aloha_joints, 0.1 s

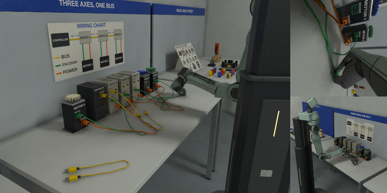R joints -51 4 98 -41 -65 -5, 524 310 17, 50 -47 -73, 68 73 0, 5, tips 20 40 148, 21 74 150, 8 53 79, -13 49 71. Torso joints 674. Base. Camera -1031 438 521, 94 8 -32, 9 -100 0
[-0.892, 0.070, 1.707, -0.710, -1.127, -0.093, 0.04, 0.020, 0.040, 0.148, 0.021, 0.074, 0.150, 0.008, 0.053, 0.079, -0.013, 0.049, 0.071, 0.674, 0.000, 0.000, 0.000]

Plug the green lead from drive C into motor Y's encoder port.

[-0.892, 0.071, 1.707, -0.709, -1.130, -0.095, 0.00, 0.021, 0.056, 0.143, 0.024, 0.056, 0.144, 0.008, 0.054, 0.076, -0.013, 0.050, 0.068, 0.674, 0.000, 0.000, 0.000]
